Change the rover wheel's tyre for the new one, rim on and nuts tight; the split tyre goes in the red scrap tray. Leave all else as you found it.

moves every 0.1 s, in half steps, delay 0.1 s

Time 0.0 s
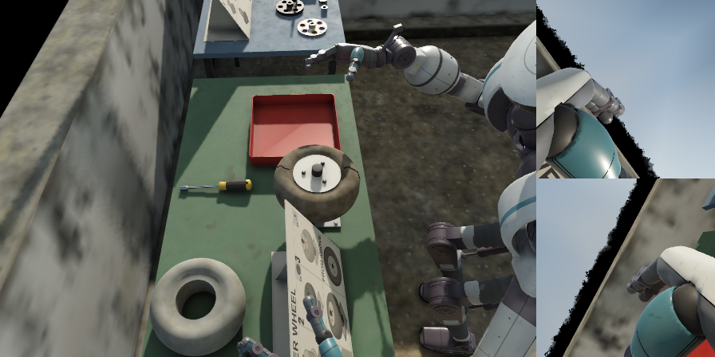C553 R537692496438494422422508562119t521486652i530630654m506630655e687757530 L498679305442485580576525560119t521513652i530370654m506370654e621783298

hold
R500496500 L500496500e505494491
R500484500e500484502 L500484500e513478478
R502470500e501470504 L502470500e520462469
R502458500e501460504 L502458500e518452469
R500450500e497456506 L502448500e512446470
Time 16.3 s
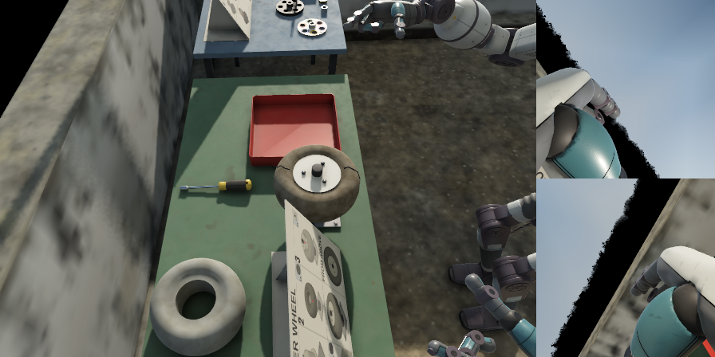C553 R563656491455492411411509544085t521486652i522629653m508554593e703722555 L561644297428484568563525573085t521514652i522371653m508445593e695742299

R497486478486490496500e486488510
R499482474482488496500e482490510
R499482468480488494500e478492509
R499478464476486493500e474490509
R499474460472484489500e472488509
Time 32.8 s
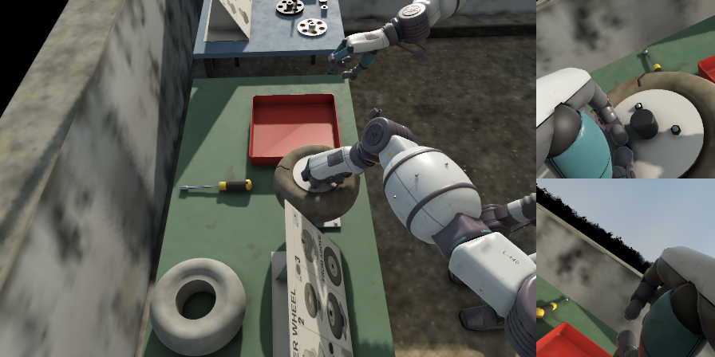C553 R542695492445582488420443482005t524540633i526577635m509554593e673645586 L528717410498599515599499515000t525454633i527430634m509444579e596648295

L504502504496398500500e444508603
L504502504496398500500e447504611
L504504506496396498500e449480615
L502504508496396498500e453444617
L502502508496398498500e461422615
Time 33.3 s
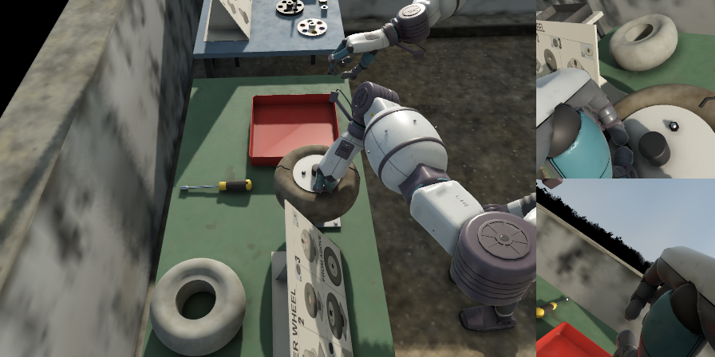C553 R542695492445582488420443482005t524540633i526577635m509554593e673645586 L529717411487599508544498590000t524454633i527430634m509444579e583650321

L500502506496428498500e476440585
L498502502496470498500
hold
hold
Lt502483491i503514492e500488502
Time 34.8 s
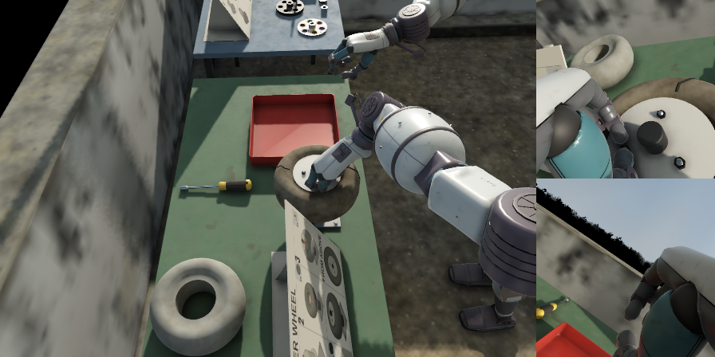C553 R542695492445582487420443482005t524540633i526577635m509554593e673645586 L528717410492599510580500560000t524457633i527428635m509444579e585627316

L494498500504600500500i499499500m500500507
L496498498504592502500m500501507e542494431
L494498498506580500500
L496498500506566500500m500501503e521486471
L496498500504536500500m500500503
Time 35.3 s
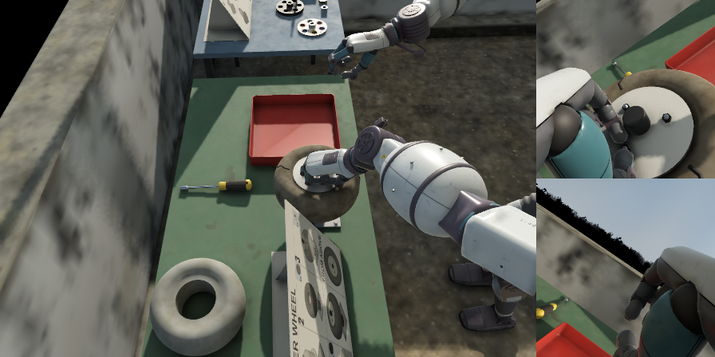C553 R542695492445582487420443482005t524540633i526577635m509554593e673645586 L528718410505599512595499470001t524457633i527426635m509446587e595623298

Li500500501
Lm500500503
L500500500502500500500
Lt500498500i500502500m500500503
Lt500495500i501505500
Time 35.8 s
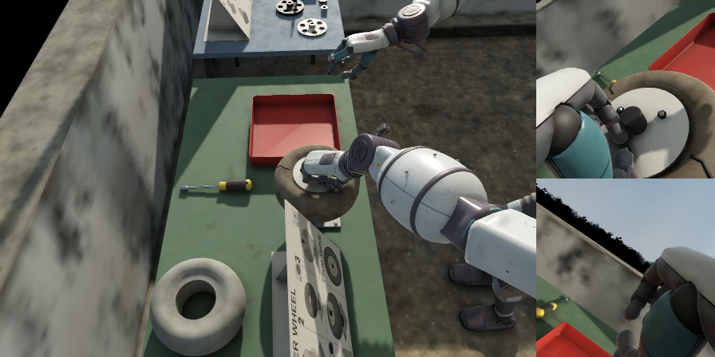C553 R542695492445582487420443482005t524540633i526577635m509554593e673645586 L527717410506599513592500461001t524458633i527426636m509446591e596622296

Li501505500
Lt500496500i501505500
L500500500502498500500t500500499i500501499
Lt500497497i500504497m500500498
Lt501493496i501507496m500501496
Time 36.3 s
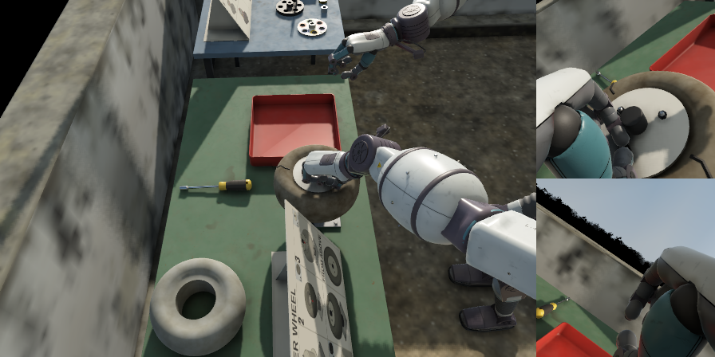C553 R542695492445582487420443482005t524540633i526577635m509554593e673645586 L528717410506599513592500462000t524455634i527431636m509446593e597622296

Lt501494497i501506497
Lt501496498i501504498m500500496
L500500500498498500500m500500496
L502500500498488500500m500500496e498514500
L504500500500458500500m500500496
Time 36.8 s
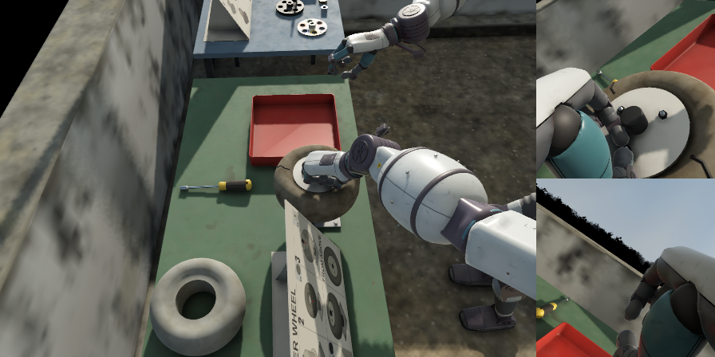C553 R542695492445582487420443482005t524540633i526577635m509554593e673645586 L527717410505599513593500463000t524455633i528431635m509446587e597622296

L504500500500432500500t500495498m500500496
L506500502500414500500i501505497m500500496e467516549
L506502502498400500500t501493497i501506497m500500496
L506502504498394500500t501492496i501507496m500499497e448510591
L506502504496394500500t501491496i501508496
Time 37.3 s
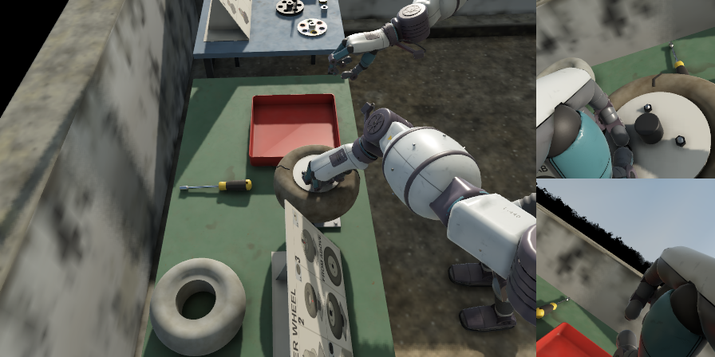C553 R542695492445582488420443482005t524540633i526577635m509554593e673645586 L528717410495599515593499536000t524455633i528431635m509446581e591628304

L504502506496394498500m500498498e451520609
L504502506496392498500i502509495m500499499
L502502508496392498500e463530609
L502502508496396498500t502490495i502510495e471484611
L500502508496426498500e482466584
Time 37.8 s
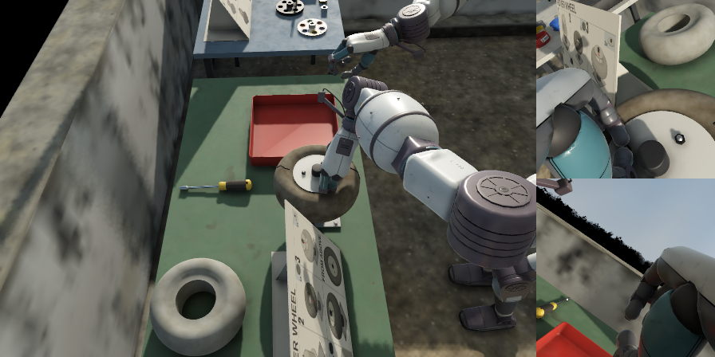C553 R542695492445582488420443482005t524540633i526577635m509554593e673645586 L529717411486599505520498598000t524455633i528431635m509444579e579635330

L498502504496468498500e493482540
hold
L498502500
Li501509495
L498502502t501496498i501504498
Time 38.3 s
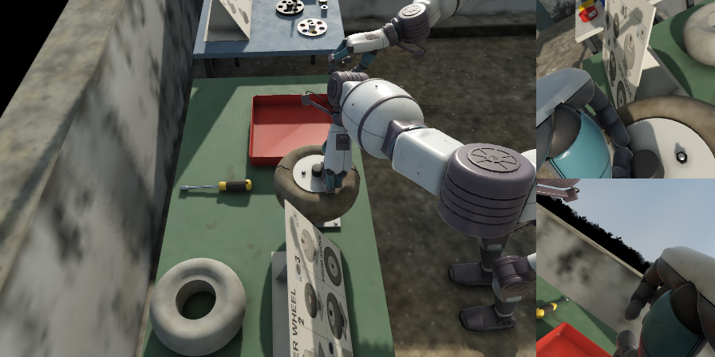C553 R542695492445582488420443482005t524540633i526577635m509554593e673645586 L530717411486599500497500600000t524455633i527431636m509444579e577630340

L498502502500502500500t500501500i501500500e500484506
L498502500500532500500i500499500e506468488
L496502496500574500500
L496502494500598500500t500502500i499499500e524458423
L498500494502604500500t500503500i500498500
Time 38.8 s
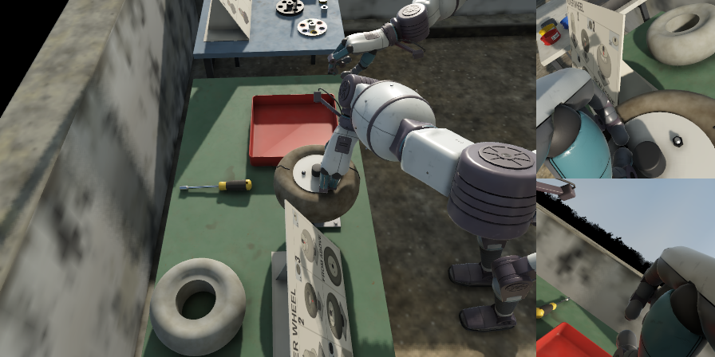C553 R542695492445582487420443482005t524540633i526577635m509554593e673645586 L529718411487599504533500595000t524456633i527429636m509444579e579625336

L498500494502606500500t500504500i500497500e538470399
L496500494502606502500t500502500e545474393
L494498496504608502500t501500500m500501504
L494500498504606500500t500499500m500501506e552496397
L496498496504598500500m500501507e544488425
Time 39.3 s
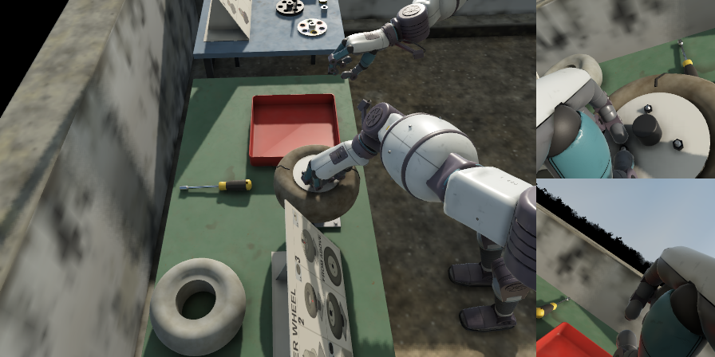C553 R542695492445582487420443482005t524540633i526577635m509554593e673645586 L528718410497599512597500523002t524458633i527427636m509445581e588618311

L496498498504586500500t500499500m500500506
L494498500504574500500m500500505e523482469
L496500500504546500500m500500505
L496498500504518500500
Lm500500503
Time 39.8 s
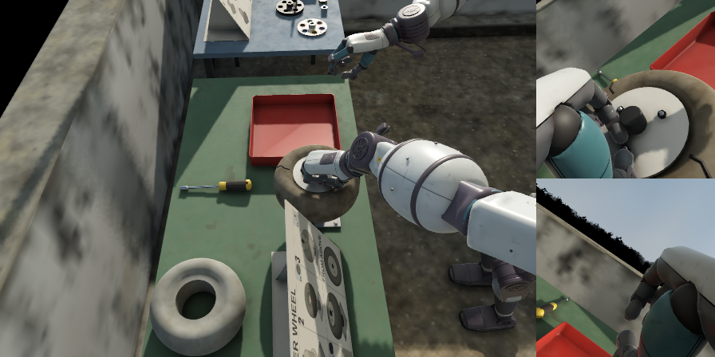C553 R542695492445582487420443482005t524540633i526577635m509554593e673645586 L528717410505599512592500461001t524457633i527426636m509446590e596613300

L500500500
Lt500499500i500502500m500500502
Lt500495500i500505500
L500500500500498500500i500506500
Lt500496500i501506500
Lt500499499i500502499
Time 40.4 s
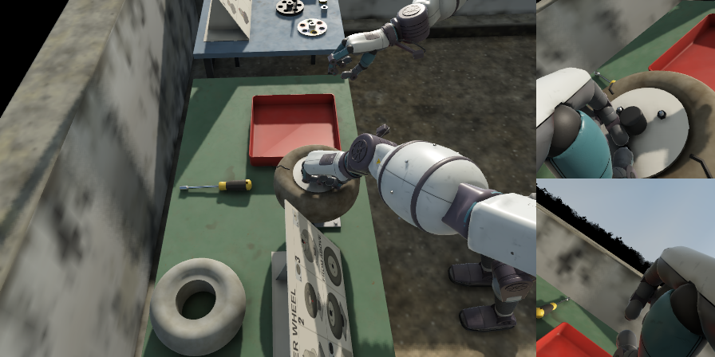C553 R542695492445582487420443482005t524540633i526577635m509554593e673645586 L528717410506599513592500461000t524455634i527430636m509446593e596614300

L500502500500498500500t501496497i501504496m500500498
Lt501493496i501507495m500501496
Lt501496498i501504498
Lm500500496
Li501504498m500500496
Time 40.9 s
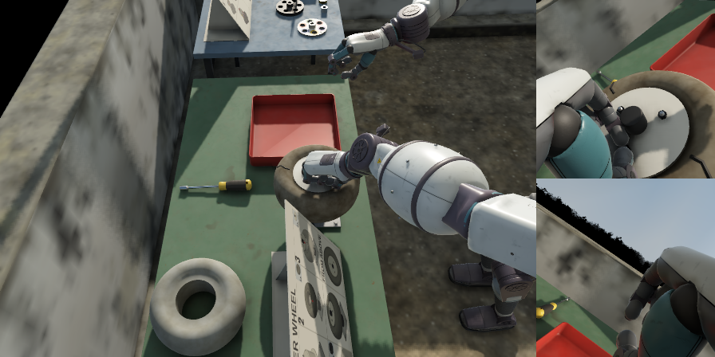C553 R542695492445582487420443482005t524540633i526577635m509554593e673645586 L528717410506599513593500462000t524455633i527431636m509446590e596614300

L500500500500494500500t500496498m500500496
L502502500500468500500m500500496e496544490
L504502500500438500500
L506502498500418500500t501495497i501505497m500500496
L506502502498404500500t501494497i501506497m500500496e460514565
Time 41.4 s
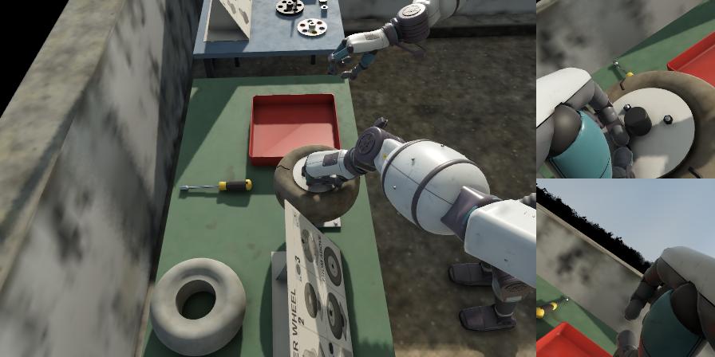C553 R542695492445582487420443482005t524540633i526577635m509554593e673645586 L528717410503599515599499485000t524455633i528431635m509446584e595620299

L506502504498396500500t501493497i501507497e450508589
L506502506498394500500i501507496m500499498e448508603
L506502506496394500500t502491496i502508496m500498498
L504502506496394498500i502509495e455514617
L502502508496392498500t502490495e463514611
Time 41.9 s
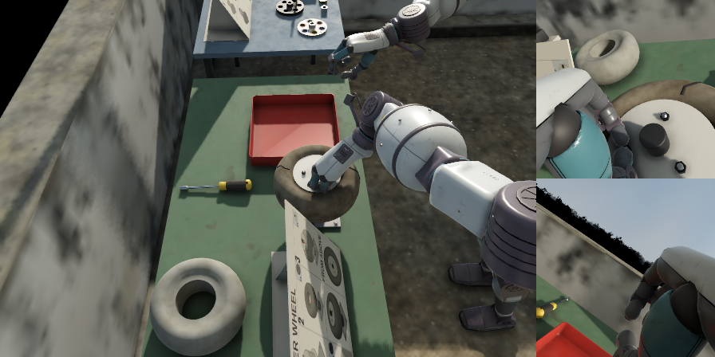C553 R542695492445582487420443482005t524540633i526577635m509554593e673645586 L529717410491599513576498565000t524455633i527431635m509445580e584625320

L500502510496392498500e470518603
L500502508496414498500e480504584
L498502506496456498500e491492548
L498502502498488498500
hold
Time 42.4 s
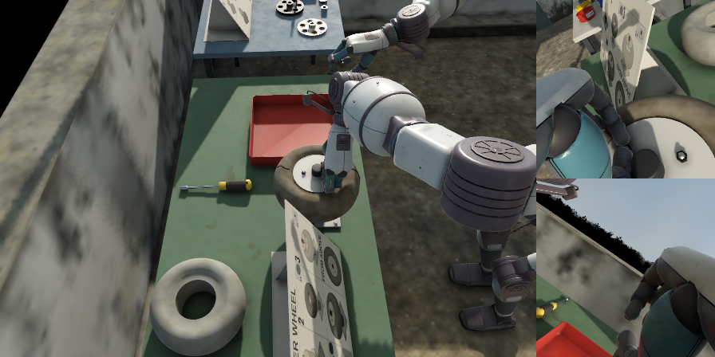C553 R542695492445582487420443482005t524540633i526577635m509554593e673645586 L530717411485599500497499600000t524454633i528431636m509444578e577627341

hold
Lt501495498i501506498
L498502500500508500500t500499500i500501500
L496502498500544500500t500501500i500499500e509478470
L496502496500584500500
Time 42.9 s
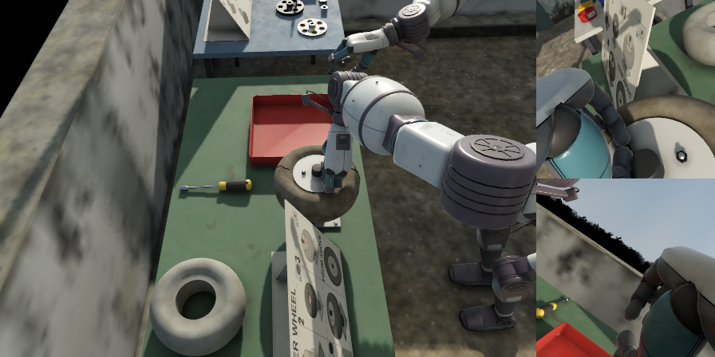C553 R542695492445582487420443482005t524540633i526577635m509554593e673645586 L530717411486599500499500600000t524454633i528430636m509444578e577626341

L496502494500602500500t500502500i500499500e526458419
L498502492502606500500t500502500i500499500
L498498494502606502500t500503500i500497500e540472399
L496500496502606502500i500498500e545478395
L494500498502608500500i499498500m500500502e550488395
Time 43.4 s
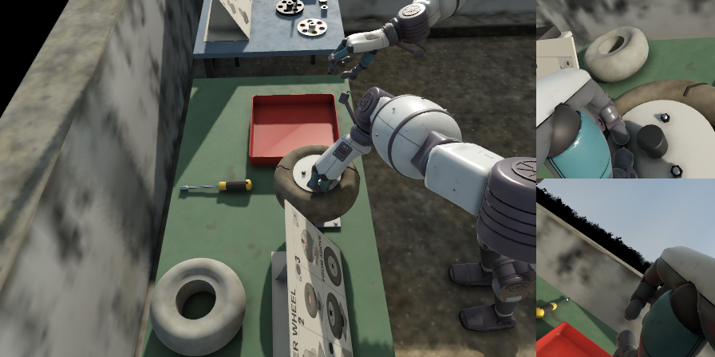C553 R542695492445582487420443482005t524540633i526577635m509554593e673645586 L529718410492599510578500563000t524457633i528428636m509444578e584617321

L494500496504606500500t500499500m500501507e550492405
L496498496504594502500i499499500
L496498498504582502500m500501506e531492451
L496502500504568500500m500501505
L496498502504538500500m500501505
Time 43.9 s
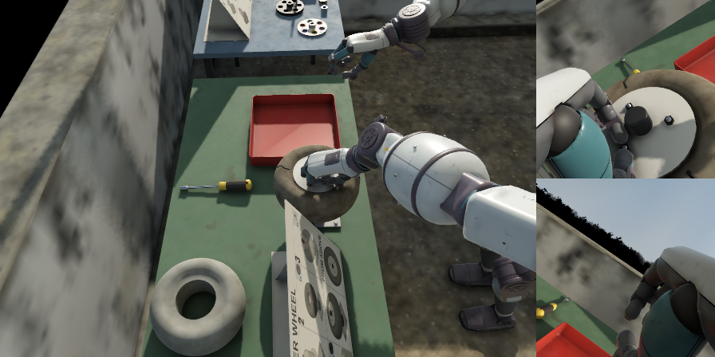C553 R542695492445582487420443482005t524540633i526577635m509554593e673645586 L528718410502599512599500484001t524457633i527426636m509445585e595614302

L498498500
hold
hold
Lt500498500i500503500m500499503
Lt500495500i500505500e502512492
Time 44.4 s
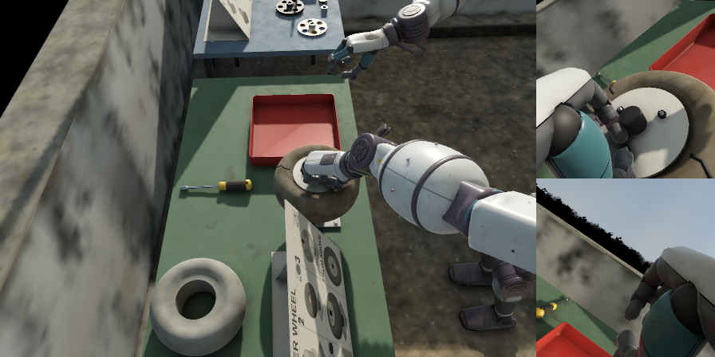C553 R542695492445582487420443482005t524540633i526577635m509554593e673645586 L528717410505599513592500461001t524457633i527426636m509446590e596613300

Li500505500e502518490
Lt500501500i501505500e502518490
L498500500502498500500t500500499i500502499
Lt501497498i501503497m500500498
Lm500500496
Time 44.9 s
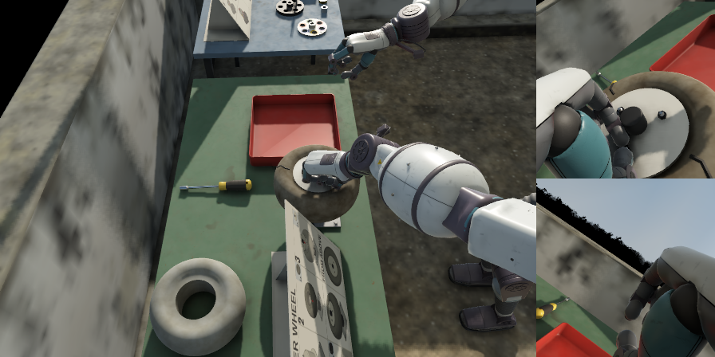C553 R542695492445582487420443482005t524540633i526577635m509554593e673645586 L528717410505599514592500462000t524456633i527431636m509445593e596616298

Lt501495498i501504498
Lt501495498m500500496
L500500500500492500500t501494498i501505498m500500496e500512496
L502502500498464498500m500500496e494542492
L504502498498432498500t501493497i501506497m500500497
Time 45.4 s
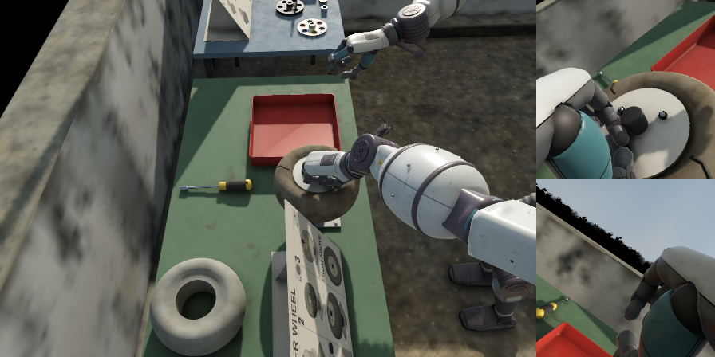C553 R542695492445582487420443482005t524540633i526577635m509554593e673645586 L528717410505599514593501464000t524455633i528431635m509445587e596617298

L506502500500412500500
L506502502500402500500t501492497i501507497m500500497e458514569
L506502504498396500500
L506502504496392500500t500491496i501508496m500500497e447514605
L504504506496392498500e449508617
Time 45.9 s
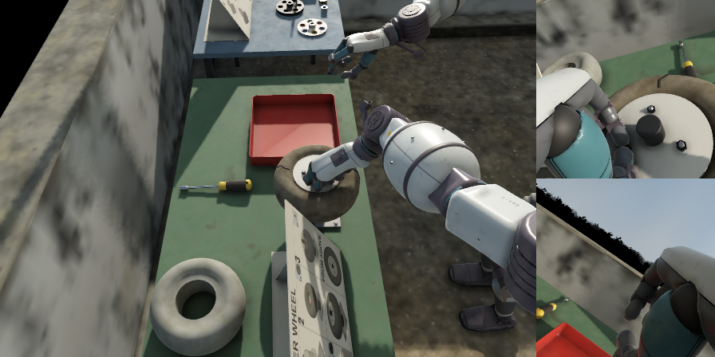C553 R542695492445582488420443482005t524540633i526577635m509554593e673645586 L529717410494599515590499543000t524455634i528431636m509445583e588626309

L504504508496394498500t501490494i502509495m500499498e455508619
L502504508496394498500e464520605
L502504508496394496500e472506603
L500502506496422496500e482482586
L498502504496464498500t501489495m500500498
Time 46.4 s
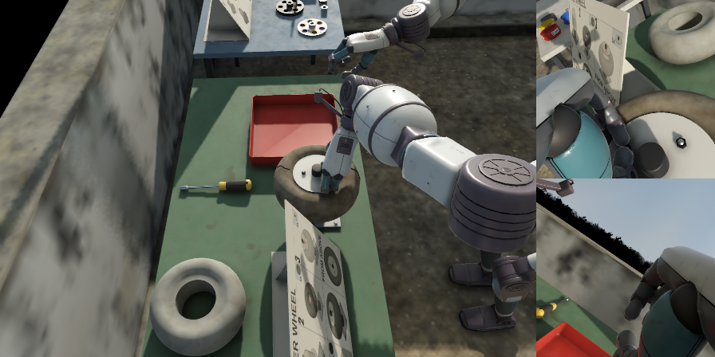C553 R542695492445582488420443482005t524540633i526577635m509554593e673645586 L530717411486599505522498598000t524455633i528431636m509444580e578628336

hold
hold
Lt501490495
L498504500500500500500t500495498i500505498
L498504500500508500500t500501500i500500501
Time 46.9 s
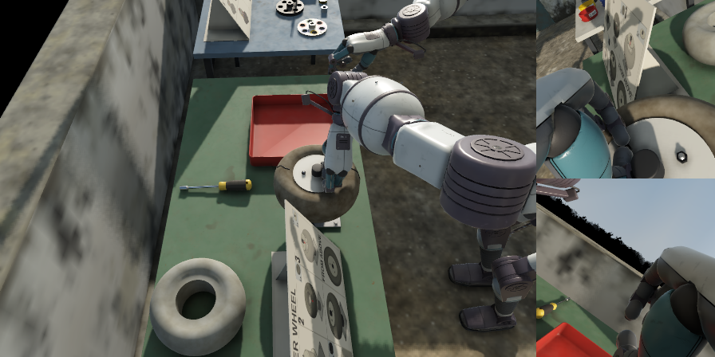C553 R542695492445582488420443482005t524540633i526577635m509554593e673645586 L530717411486599500497500600000t524454633i528430636m509444578e577626342

L496504496500544500500i500499500e507480474
L496504494500584500500
L498500494500602500500t500502500i500498499e526460421
L496500492502606500500t500502500i500498500e534462407
L496500494502606500500t500503500i500497500e540472399
